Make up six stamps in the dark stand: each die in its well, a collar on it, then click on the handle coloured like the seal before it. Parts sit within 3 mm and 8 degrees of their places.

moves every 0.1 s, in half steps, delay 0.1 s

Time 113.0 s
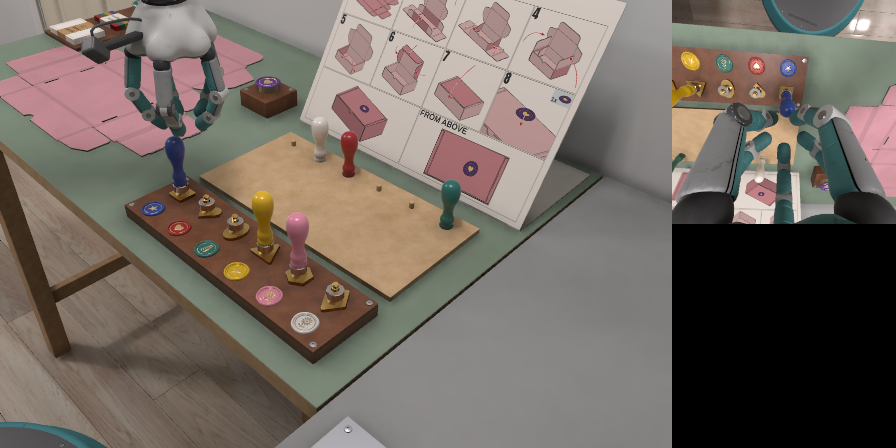C537 R456600435500600501508499600034t500475646i524492647m515520646r485521647l476493646e399459404

R594514559500506500500
R593518556
R591518555501504498500
R589516555501506498500
R582514550
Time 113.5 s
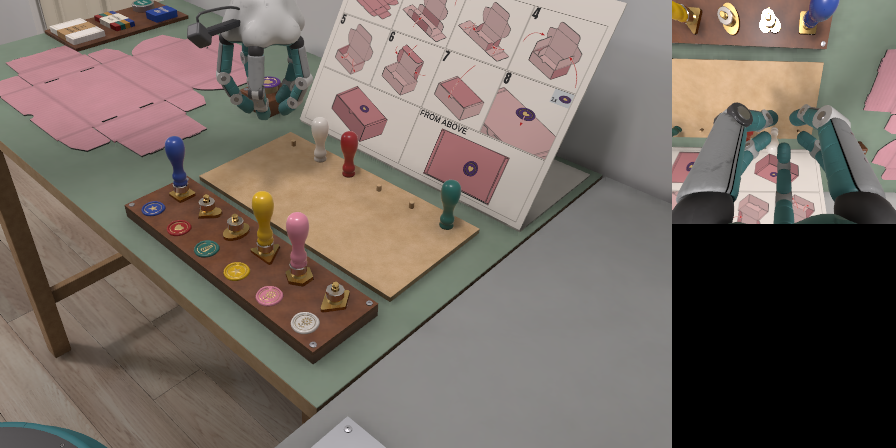C537 R481603450500600501512499599035t500475646i523492647m515520646r485521647l476493647e415472414

R563512538501504498500
R541506524
R520502511
R506498502
hold
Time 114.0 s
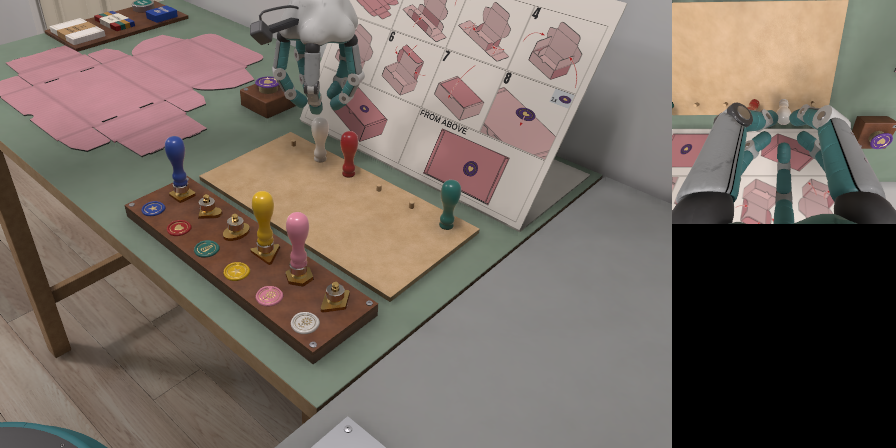C537 R496606459500600500515500599035t500475646i523493647m515520646r485521647l476493647e424484419

R499498497500500500500
hold
hold
R499522497
R497542497
